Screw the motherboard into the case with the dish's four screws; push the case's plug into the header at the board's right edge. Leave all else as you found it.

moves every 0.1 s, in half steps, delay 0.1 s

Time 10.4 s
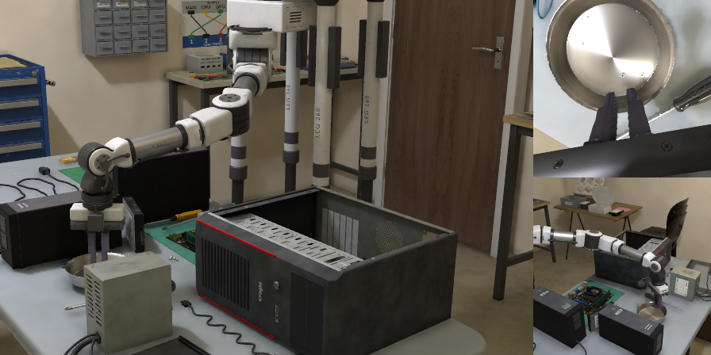C516 R409668655500600496600500504013e479594713

R502526503
R505536504
R504532502
R504530502
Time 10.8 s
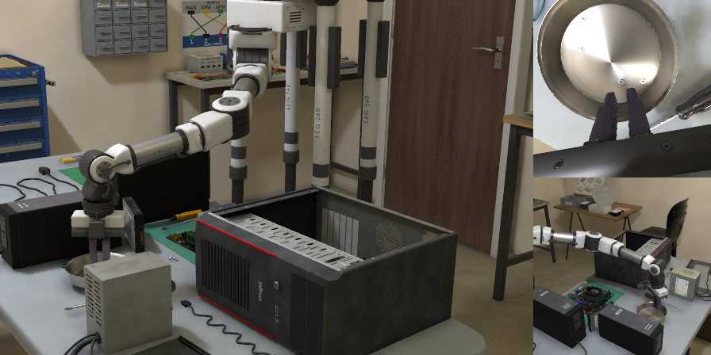C516 R410673655500600496600500504013e480596714

R501526502
R500516500
hold
R500500500
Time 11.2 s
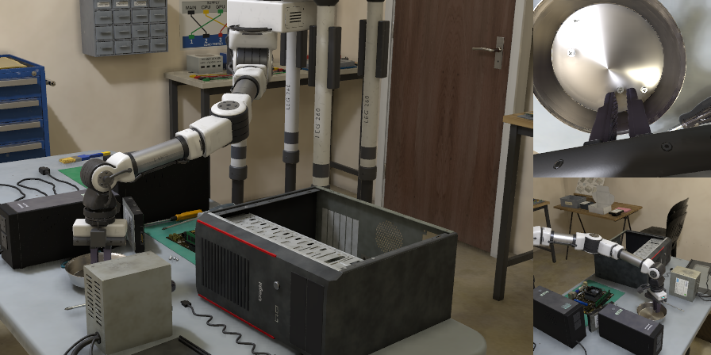C516 R410677656500600496600500504013e479598714

hold
hold
hold
R498500501
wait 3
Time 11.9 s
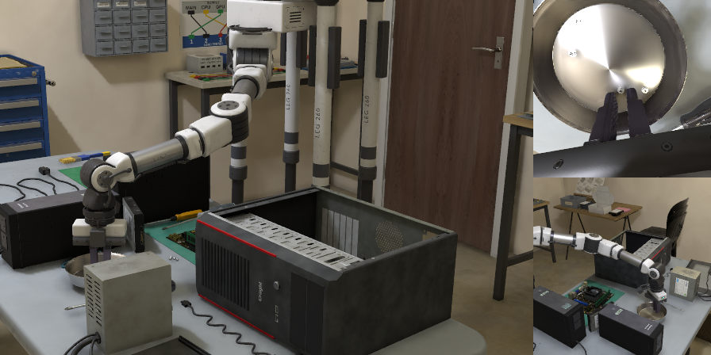C516 R410677656500600496600500504013e479598714

R500500500500500500497
R500500500500500500496
hold
hold
R500500500500500500497
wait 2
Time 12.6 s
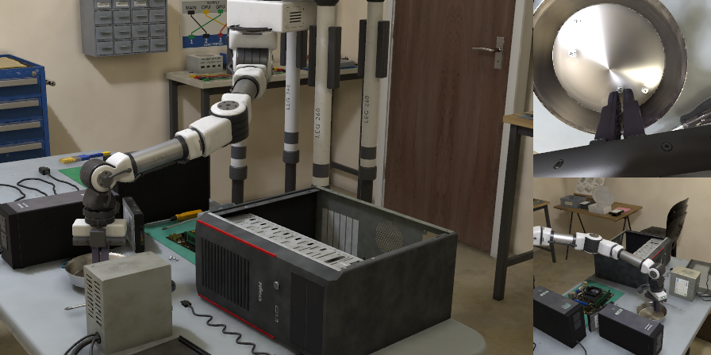C516 R410677656500600496600500504005e479598714

hold
hold
R500500500500500500508
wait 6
R507476505498502501500e526498497
R518456511492504502500
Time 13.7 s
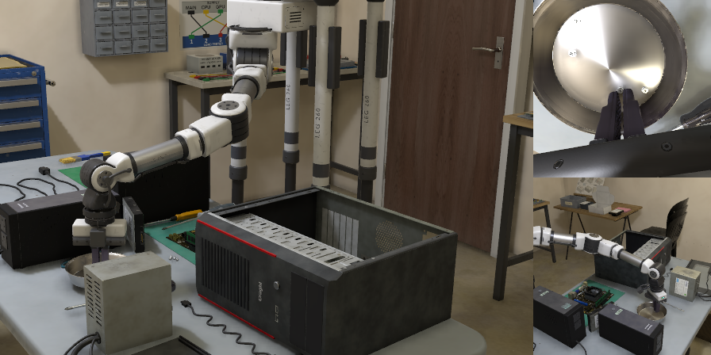C516 R410677656500600496600500504005e479598714

R542450520483508507497
R562464531475512510500
R580472542471514510500
R585476550468516509500
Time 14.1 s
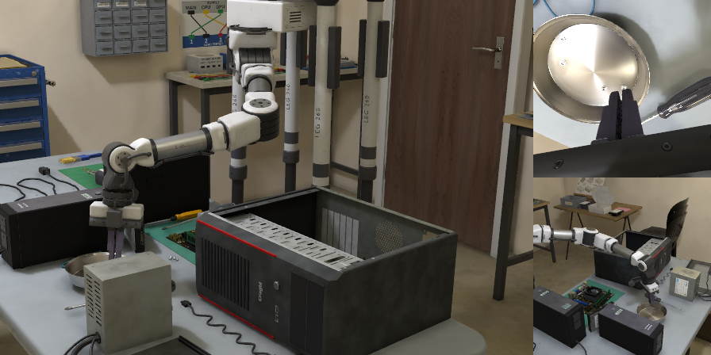C516 R419668660494598483600505497000e497596713

R589482555473516506500
R561490538486512504500
hold
hold
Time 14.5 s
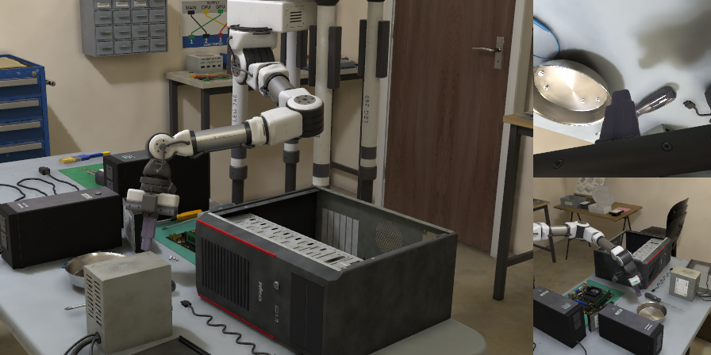C516 R433664669487594469599509487000e525595719

hold
hold
R482500489506496499513
R461500476514492496500
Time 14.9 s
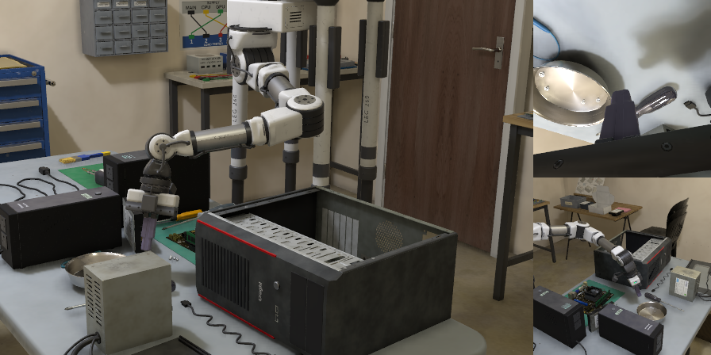C516 R432664668488595471599509488000e523595718

R435502464522488494500
R425504458527486491500
R422514457527486491500
R429526460523488491500
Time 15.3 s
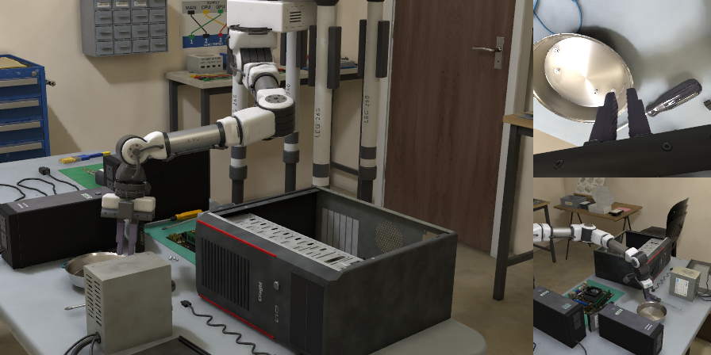C516 R420665661495599484600505497013e507594713

R446530471518490494500
R463524480511492496500
R483514487505496497500
hold
